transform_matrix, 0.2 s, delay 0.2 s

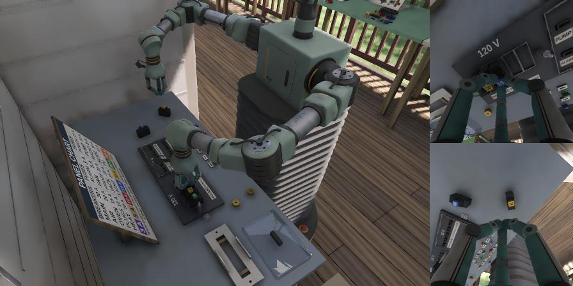R 441 -403 158, 0 0 -100, -100 -7 0, 0, tips 0 -6 146, 7 5 147, -6 6 147. L 518 75 80, 1 1 -100, 7 -100 0, 13, tips 0 13 145, 13 -8 146, -14 -8 146. Base. Camera 726 704 901, -33 -64 -69, -89 46 -1
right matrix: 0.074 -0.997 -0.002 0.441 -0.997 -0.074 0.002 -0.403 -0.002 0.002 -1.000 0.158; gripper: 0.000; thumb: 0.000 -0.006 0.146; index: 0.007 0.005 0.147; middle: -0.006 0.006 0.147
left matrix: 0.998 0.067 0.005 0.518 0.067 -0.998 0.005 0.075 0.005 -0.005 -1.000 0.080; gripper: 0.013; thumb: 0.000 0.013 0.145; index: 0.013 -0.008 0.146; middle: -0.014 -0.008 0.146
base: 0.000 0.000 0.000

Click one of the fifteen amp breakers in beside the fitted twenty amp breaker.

right matrix: 0.074 -0.997 -0.002 0.440 -0.997 -0.074 0.002 -0.402 -0.002 0.002 -1.000 0.159; thumb: 0.000 -0.003 0.145; index: 0.002 0.003 0.145; middle: -0.002 0.002 0.145
left matrix: 0.998 0.065 -0.006 0.519 0.065 -0.998 0.024 0.073 -0.005 -0.024 -1.000 0.078; gripper: 0.000; thumb: 0.000 0.009 0.144; index: 0.001 -0.004 0.140; middle: -0.001 -0.005 0.140
